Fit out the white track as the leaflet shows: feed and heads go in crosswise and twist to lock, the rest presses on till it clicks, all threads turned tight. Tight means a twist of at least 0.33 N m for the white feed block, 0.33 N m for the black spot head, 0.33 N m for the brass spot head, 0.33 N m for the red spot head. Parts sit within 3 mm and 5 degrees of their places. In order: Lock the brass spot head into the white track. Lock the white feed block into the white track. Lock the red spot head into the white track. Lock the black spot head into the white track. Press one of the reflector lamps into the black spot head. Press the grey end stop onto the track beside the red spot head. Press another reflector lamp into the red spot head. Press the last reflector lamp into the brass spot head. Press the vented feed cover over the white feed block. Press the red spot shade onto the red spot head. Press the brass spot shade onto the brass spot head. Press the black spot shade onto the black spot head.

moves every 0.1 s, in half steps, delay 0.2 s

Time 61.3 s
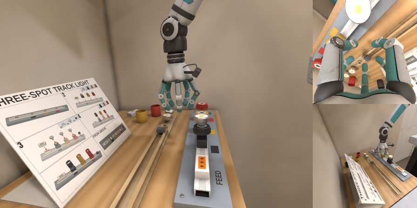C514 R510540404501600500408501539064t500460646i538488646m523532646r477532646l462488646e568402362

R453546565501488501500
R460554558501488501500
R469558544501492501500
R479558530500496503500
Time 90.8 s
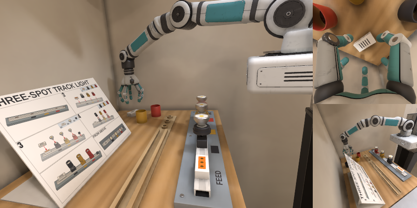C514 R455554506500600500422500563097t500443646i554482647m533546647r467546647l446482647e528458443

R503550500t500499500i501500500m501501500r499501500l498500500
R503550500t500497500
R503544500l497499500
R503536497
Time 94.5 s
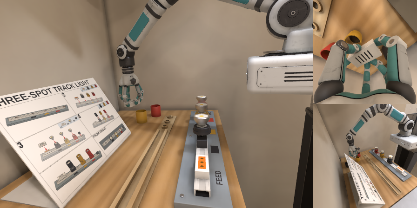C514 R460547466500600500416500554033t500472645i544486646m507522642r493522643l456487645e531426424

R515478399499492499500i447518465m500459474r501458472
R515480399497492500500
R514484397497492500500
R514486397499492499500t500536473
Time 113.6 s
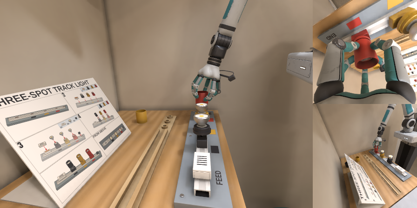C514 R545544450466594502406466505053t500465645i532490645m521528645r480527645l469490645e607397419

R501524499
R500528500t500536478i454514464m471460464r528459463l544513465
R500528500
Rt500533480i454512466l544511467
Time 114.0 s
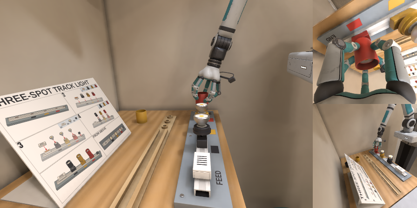C514 R546546450466594502406466506053t500467644i533491645m521529645r481529645l470492644e605398420

hold
hold
R497516500
R497510500
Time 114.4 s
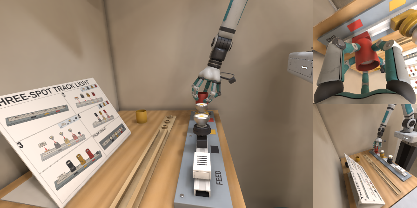C514 R546547450466594502406466505053t500469643i533494643m520531645r481530645l470494643e605398421

R497502500
R497494500
R500494500
R500494500
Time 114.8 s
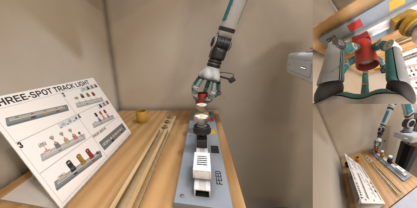C514 R546546450467594502406467505053t500468643i533493644m520530645r481529645l470493643e605398420

hold
hold
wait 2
R497494500
R496492499499500504500
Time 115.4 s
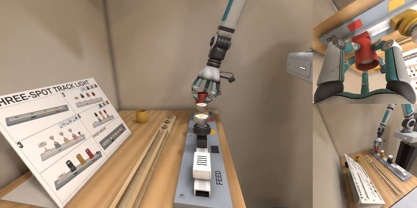C514 R546546450468595501406467505053t500468644i533493644m520530645r481529645l470492643e606398420

hold
Rt500534479
hold
hold
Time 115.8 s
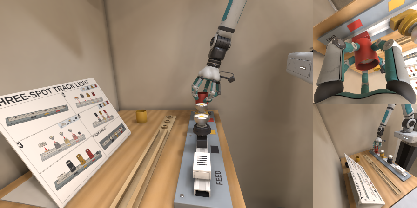C514 R546546450467594501406467505053t500467644i533492644m520529645r480528645l470492643e606398420

R497494500t500524488i466509481m479470481r521470480l532509482
R497496500t500506498i491503497m494492497r506492497l509503497
R496498499t500499500i500500501m500500501r500500501l500500501
Rm500500499r499500500
Ri500501500m500500499l501500500
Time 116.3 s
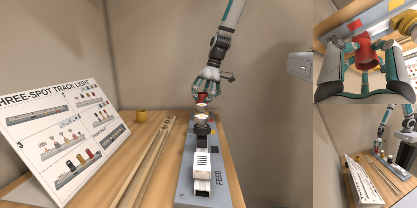C514 R546546450467594501406467505055t500466644i534492645m521530646r480529646l469491644e606398420

R499496499t500500499i500500499m500500499r500500499l501500499
R499476499t500498500i502499499m502503500r499503499l498500499
R497454500t500492501i508496500m506507500r495509500l491497500
R497428500t500486502i514493501m508509501r492511501l485494501
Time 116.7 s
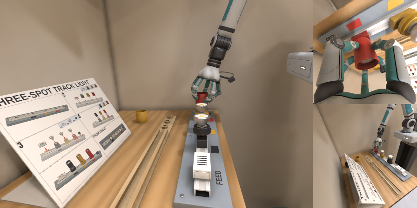C514 R545545450466594501406466505059t500463644i535492645m521531646r478530646l466490645e606398420

R490414502500502500500t500484502m507508501l486494502
R464426513503508500500t500491501i507496501l491496501
R435448522504512501500t500499500r498502500l497499501
R415470526506516500500
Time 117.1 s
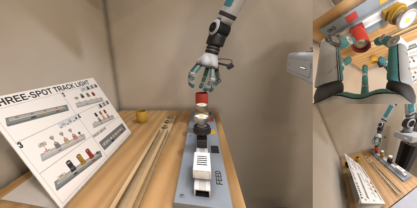C514 R543530450466594502406466507084t500447647i547485646m529540647r472540647l453485646e615392412

R408486528510518498500r499501500
R407498527510516498500
R407506527507516501500
R409512526503514505500
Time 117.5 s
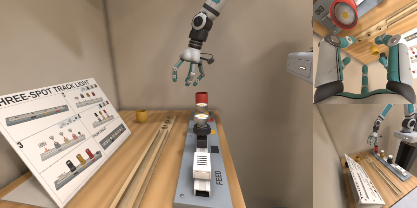C514 R521524457468594513407467517086t500448646i548484646m530541647r470541647l451484647e606396413

R411518528500512508500
R412522529498512509500
R414526528498512509500
R417532527498512509500
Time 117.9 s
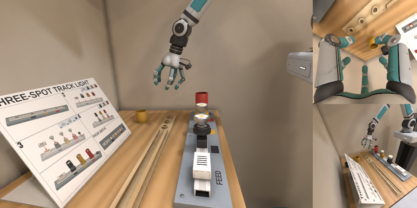C514 R503528462467593516410464524086t500448646i548484646m530541647r470541647l451485647e595402417

R418538526496512507500
R421544526496510507500
R425550524496510507500
R440552519497508506500
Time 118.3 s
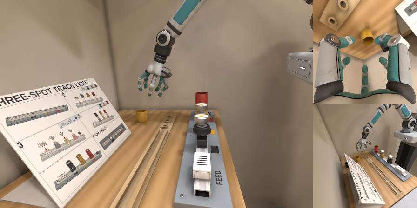C514 R483536468464592517414460533086t500448646i548484646m530541647r470541647l451485647e581414423

R458552514499504504500
R478546510
R492536506
R500518503
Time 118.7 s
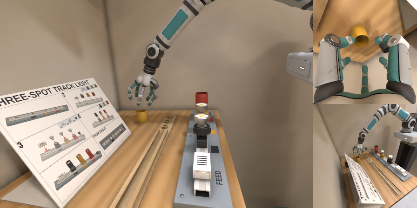C514 R471548472462591517417459538086t500448646i548484646m530541647r470541647l451485647e570429427

hold
hold
R503498500
hold
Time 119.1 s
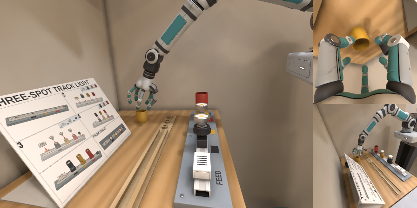C514 R470551472462591517417458538086t500448646i548484646m530541647r470541647l451485647e568433428

hold
R504500501
hold
R504500501
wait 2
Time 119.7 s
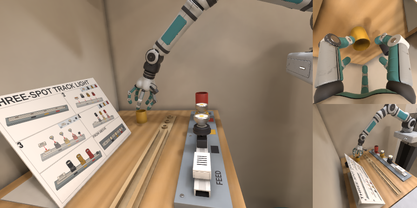C514 R470552472462591517417458538086t500448646i548484646m530541647r470541647l451485647e568433428

R503518500t500501500m499499500r500499500l501500500
R503538500501500501500t500502500i498501500m498497499r502497499l503501499
R503548500t500509499i488504499m492489498r508489498l512504498
R503548500t500501500i499500500m499499500r501499500l501500500
R503546500m502502501
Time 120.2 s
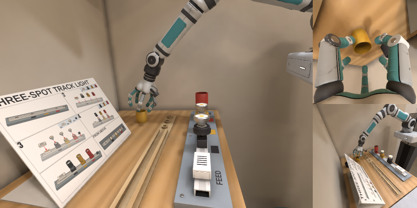C514 R470558472462591518418458538083t500450646i548485646m529539646r471540646l453485646e566437428

R501538501t500497501i505498501m504505501
R501520501
hold
hold
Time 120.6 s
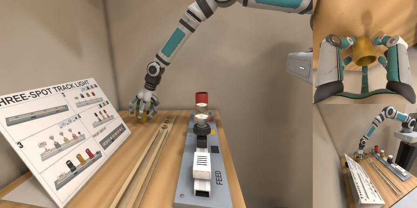C514 R470567472462591518418458538081t500451646i546485646m528539647r472539646l454485646e564442429

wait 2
Rt500504500i496501500m498497500r502497500l503501500
Rt500507500i493502500m496494500r504494500l507502500
Rt500510500i490503500m494492500r506492500l510503500
Rt500511500i489504500m493491500r507491500l511504500
Rt500512500i489504500m493490500r507491500l511504500
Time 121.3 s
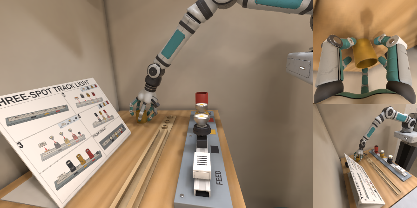C514 R470567472461591518418458537076t500454647i544485647m527538647r473537647l456486647e564443429

Rt500511500i489504500m493490500r507491500l511504500
Rt500508497i490503496m494491496r506490496l509503497
Rt500524488i472509484m480473482r519472482l528509484
Rt500536476i457514466m471460464r529459463l544513466
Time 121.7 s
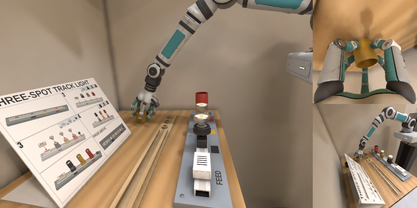C514 R470567472461591518418457537059t500463648i533489647m522531648r478531648l467490647e564443429

Rt500539474i454515463m470459461r530458460l546515462
R504488501i455515464m470460463r530460462l545515463
R506466500m470461464r530460463
R514444491500496500500t500537476
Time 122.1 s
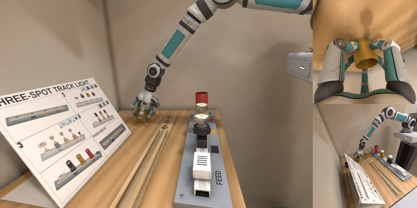C514 R470567472462591518418458538054t500465646i531490645m521528645r479528645l469490645e564443429

R526426480501492499500l545515464
R539422468504488496500
R551426457505482494500
R560436451504480493500
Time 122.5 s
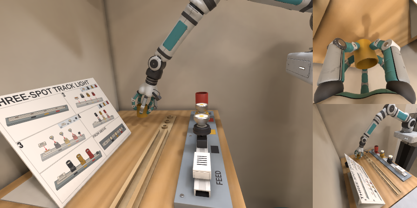C514 R473557470462591517416458535053t500466645i531490645m521528645r479528645l469490645e568433427

R565444448504480493500
R568452445504480493500
R570458442504480493500
R572462441503478494500m469462464
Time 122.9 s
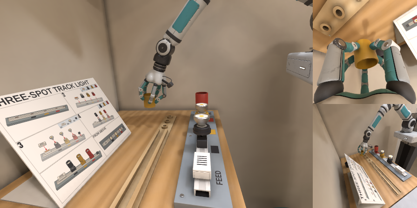C514 R485543459463592515410461521053t500466645i531490645m521528645r479528645l469490645e578416421

R572466441503478494500
R575470441500478494500
R576472439496476496500
R576476439494476497500
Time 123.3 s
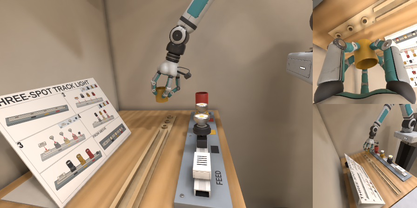C514 R501534446465593513407464505053t500466645i531490645m521528645r479528645l469490645e590404413

R577480440491476498500
R577484440490476499500
R576488439490476499500
R570494442490478499500t500536477r531461463l545516464
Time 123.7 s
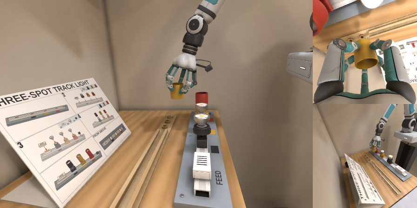C514 R517529432465594503407466489053t500466645i531490645m521528645r479528645l469490645e604395408

R564502450494482497500
R549512463499488499500
R531520477
R515518489499498499500
